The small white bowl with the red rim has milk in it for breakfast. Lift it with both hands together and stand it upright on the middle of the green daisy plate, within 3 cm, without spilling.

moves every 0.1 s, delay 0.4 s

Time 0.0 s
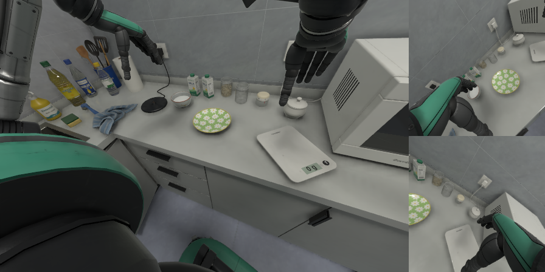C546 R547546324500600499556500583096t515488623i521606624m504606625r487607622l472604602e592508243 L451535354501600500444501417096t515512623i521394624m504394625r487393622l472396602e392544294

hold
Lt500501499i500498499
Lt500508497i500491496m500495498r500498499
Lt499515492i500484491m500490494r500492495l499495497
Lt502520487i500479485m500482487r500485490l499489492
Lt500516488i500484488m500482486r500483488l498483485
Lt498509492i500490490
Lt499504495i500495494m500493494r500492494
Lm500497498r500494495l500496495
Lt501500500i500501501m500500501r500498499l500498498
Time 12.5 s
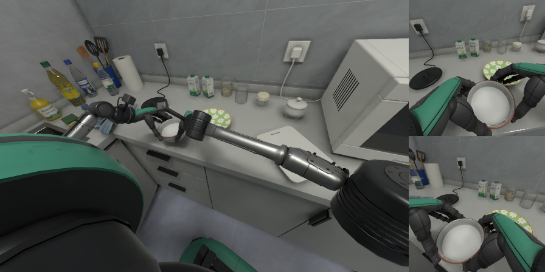C546 R468595349445581520524493597085t514496625i521597625m504595625r488592622l473590609e556556263 L450593352549587490480500402092t514508624i521393624m503410625r488408622l473407608e388569257

R501499500 L501498500
R503497502500501500500 L504497502
R507495504500502500500 L508496505499501500500
R513494508500503500500 L514494510499502500500
R520493513500503500500 L521493515500504500500
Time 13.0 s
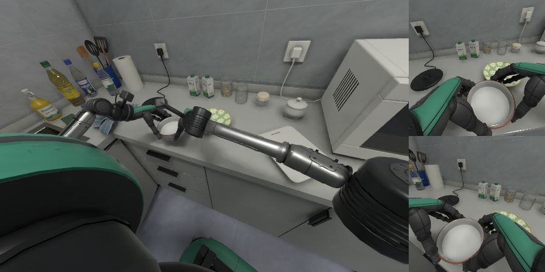C546 R468593349445581520524493597085t514496625i521597625m504595625r488592622l473590609e556555263 L449591352549587490479501402092t514508624i521393624m503410625r488408622l473407608e388569258

R527492517501504500500 L529492520500505500500e499483537
R533491520501506500500 L534492524500505501500e501477543
R536493522500507500500 L537493526500506501500e505473547
R537494523500507500500 L539494528500506500500e509469548
R537497523500507500500e506492500 L539498528500506500500e512463547
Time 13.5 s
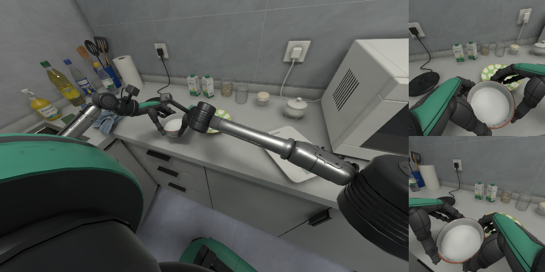C546 R473591353446581521527493596085t514496625i521597625m504595625r488592622l473590609e558553263 L455589357549586488476500403092t514508624i521393624m503410625r488408622l473407608e388567265

R536498524501506500500e504488501 L538499527501506500500e516456545
R534501522501506500500 L536502525501506500500t503492502i499504501m501503500e521450542
R531507519501506499500 L532508523500505500500e526451538
R525513516500505500500 L526514519500504500500
R519518512500504500500 L520519514500503500500
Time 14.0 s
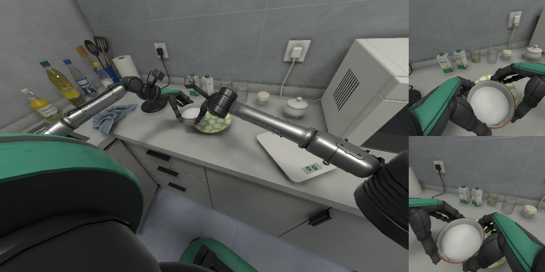C546 R493588366449581528539493592085t514496625i521597625m504595625r488592622l473590609e562549263 L475586372547587482464499407092t514508624i521393624m503409625r488408622l473407608e392547293

R511520507 L512521509
R505520503 L506521504
R501518501 L502518501
R500513500t503507501i499494501m500499500 L500513500
R500508499 L500508499
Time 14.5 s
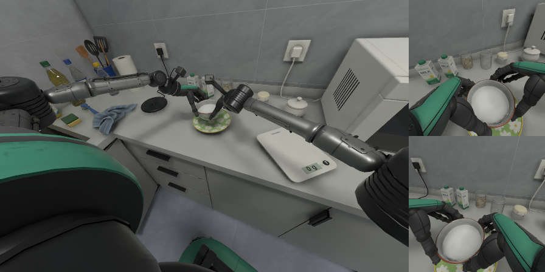C546 R506594374451581532546493589085t514496625i521597625m504595625r488592622l473590609e560551263 L489592382545587478457499410091t515507624i520393623m504409626r488408622l473407608e404529309

R500504499 L500504499500500500500
R500502500500501500500
Lt499493502
hold
hold
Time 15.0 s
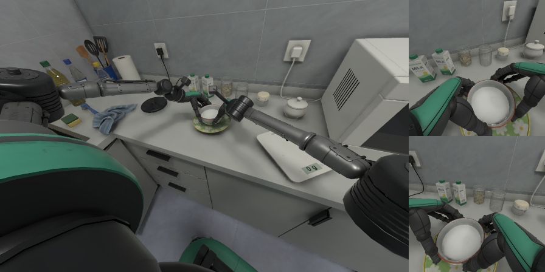C546 R507601375451581532546493589085t515496625i520597625m504594625r488592622l473590609e559554263 L490599383545587478457500410091t516507624i520393624m504409625r488408622l473407608e406529310

L500504499t499493501i500503501
hold
Rt501507501i501494501r500499500l500502499
Rt500505501i501496501 Lt500496501m500503500
Rt500502500i500499500l500501500 L499502499t500499500i500501500m500501500
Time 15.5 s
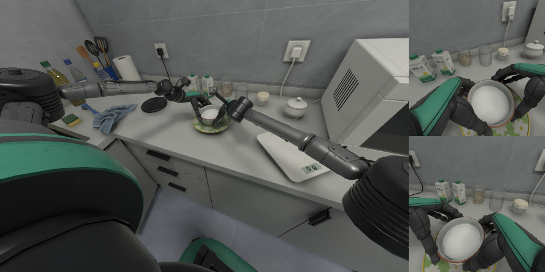C546 R507602375451581533547493588084t515497625i520596626m504594625r488592622l473590609e559554263 L490599383545587479457500410092t516508624i520393623m504409625r488408622l473407608e407529311

R501499500t500499500i500501500m500501500r500501500 L498500499t500501500i500499500m500499500r500499500
R503498498t500499500i500502500m500502500r500502500l499503499 L496499500t500502500i500498499m500498500r500498500l500499499
R506496497t500498500i500502500m500503500r500503500l500502499 L495497502t500502500i500498499m500498500r500497500l500498499
R507493496t500497500i500503500m500504500r500504500l500503499 L493493503t500502499i499499498m500497500r500497500l500497499
R508487496t500494499i500506499m500509500r500511500l500508496 L492488504t500504498i500491495m500493500r500493500l500493497
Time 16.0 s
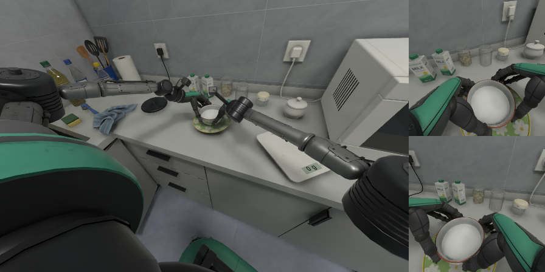C546 R507602375451581533547493588084t515497625i520596626m504594625r488591622l473589609e559554263 L490599383545587479457501410090t515507624i521393623m504409625r488408622l473407608e407529311

R506477497t500494499i501506499m500509500l499512494 L494478503t500511495i500486491m500482498r500485497l500488493
R504466498i501504499r500508500l500508496 L496468502t500514493i501482487m500478493r500478492l500483489
R502456498r500505500l499507497 L498458501t501517491i500484487m500477488r500478489l499482486
R502451498 L499454501t498517488i500489491m500483488r500482488l497482484
R501455499 L499458500t499512490i500495495m500488491
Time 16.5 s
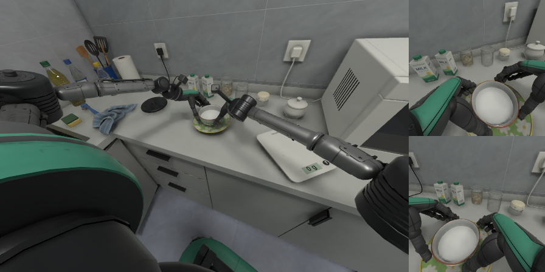C546 R510599374451581533547493588094t515492624i520601625m504600626r488597622l473595607e563553262 L487596384545587478457500410096t516510623i520392623m504405625r487403622l472403606e405530309

R501465499 L499467500m500492493r500492494
R502480499 L499481501t501502497m500495496l499496495
hold
hold
hold
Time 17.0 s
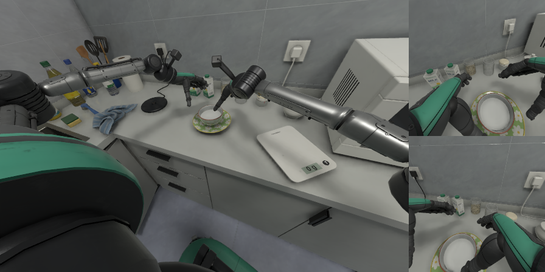C546 R511578373451581533547493588096t515488623i521605624m504606625r487607622l472602603e567543263 L486577385545587478457500410096t515534609i521371608m504374612r487374608l471379588e402529306

R499500500
hold
hold
hold
hold
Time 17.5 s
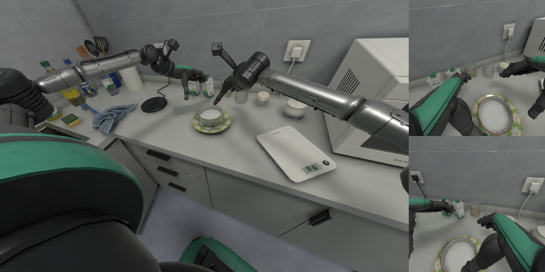C546 R511573373451581532547493588096t515488623i521605624m504606625r487607622l472603603e568540263 L486572385545587478457500410096t516536607i521371607m504370608r487369605l470376585e402528306

hold
hold
hold
hold
hold
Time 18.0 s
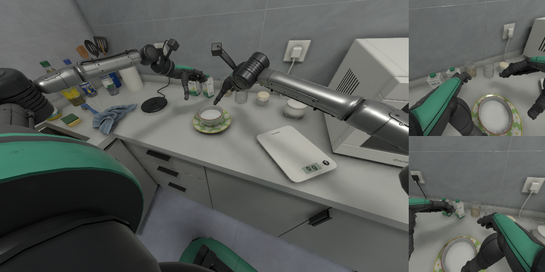C546 R511573373451581533547493588096t515488623i521605624m504606625r487607622l472603603e568540263 L486572385545587478457500410096t516536607i521371607m504370608r487369605l470376585e402528306

hold
hold
hold
hold
hold
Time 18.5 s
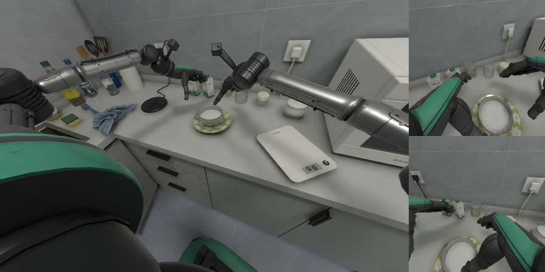C546 R511573373451581533547493588096t515488623i521605624m504606625r487607622l472603603e568540263 L486572385545587478457500410096t516536607i521371607m504370608r487369605l470376585e402528306

hold
hold
hold
hold
hold
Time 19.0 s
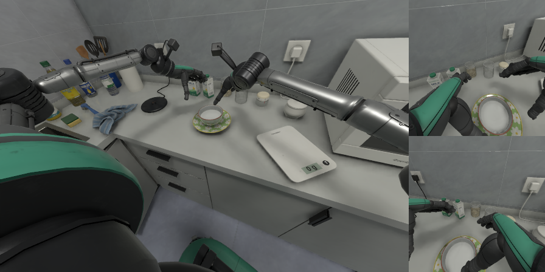C546 R511573373451581533547493588096t515488623i521605624m504606625r487607622l472603603e568540263 L486572385545587478457500410096t516536607i521371607m504370608r487369605l470376585e402528306

done
